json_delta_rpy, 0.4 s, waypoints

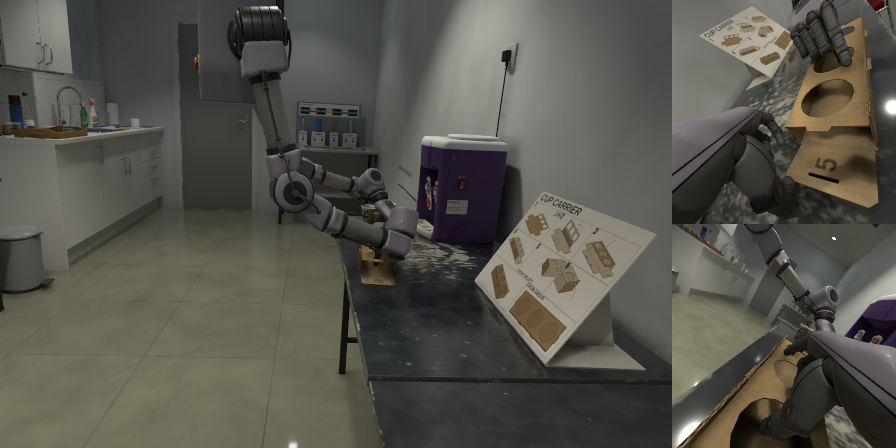R 409 -60 783, -3 39 -92, 17 91 38, 62, tips 15 1 124, 27 111 122, 5 44 74, -11 40 66, -27 38 59. L 526 108 768, 2 -5 -100, -40 91 -5, 26, tips 14 -18 109, 23 -74 110, 5 -44 74, -11 -40 66, -27 -37 60. Base. Camera -81 -1243 1192, 29 93 -25, 96 -28 5

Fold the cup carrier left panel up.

{"right": {"position": {"x": -6.7, "y": 5.8, "z": -12.1}, "rotation": {"roll": 1.7, "pitch": 0.5, "yaw": 0.2}, "grip": 0.66, "thumb": {"thumb_x": -0.8, "thumb_y": -1.8, "thumb_z": 0.0}, "index": {"index_x": 0.4, "index_y": -0.2, "index_z": 0.1}, "middle": {"middle_x": 0.0, "middle_y": -0.1, "middle_z": -0.2}, "ring": {"ring_x": 0.0, "ring_y": 0.6, "ring_z": 0.2}, "little": {"little_x": 0.1, "little_y": -0.3, "little_z": -0.6}}, "left": {"position": {"x": -15.2, "y": -16.4, "z": 25.0}, "rotation": {"roll": -6.1, "pitch": -2.8, "yaw": -9.6}, "grip": 0.26, "thumb": {"thumb_x": 3.0, "thumb_y": -1.0, "thumb_z": -1.0}, "index": {"index_x": 0.0, "index_y": 0.2, "index_z": -0.1}, "middle": {"middle_x": 0.0, "middle_y": 0.0, "middle_z": 0.4}, "ring": {"ring_x": 0.0, "ring_y": 0.0, "ring_z": 0.1}, "little": {"little_x": 0.0, "little_y": 0.0, "little_z": 0.1}}, "base": {"forward": 0.1, "left": 0.0, "turn_left": 0.0}}
